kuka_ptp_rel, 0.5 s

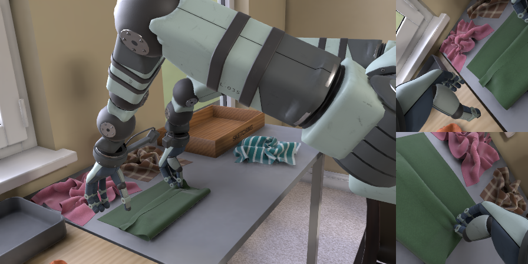R joints 98 -6 45 46 53 -27 -29, 587 -46 761, -45 -1 -89, 89 1 -45, 0, tips 13 36 102, 19 46 105, 4 44 104, -10 41 102. L joints 123 20 31 91 35 -9 -20, 567 196 825, -26 0 -97, -97 0 26, 60, tips 13 -3 105, 18 -75 106, 3 -76 105, -11 -76 102. Torso joints 645. Base. Camera 13 657 1223, 55 -77 -33, -82 -57 -4

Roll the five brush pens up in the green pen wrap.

R: PTP_REL {A1 -0.02, A2 -0.27, A3 -0.27, A4 -0.92, A5 -0.98, A6 1.03, A7 0.11}
R: GRIP(0.4)
L: GRIP(60.1)
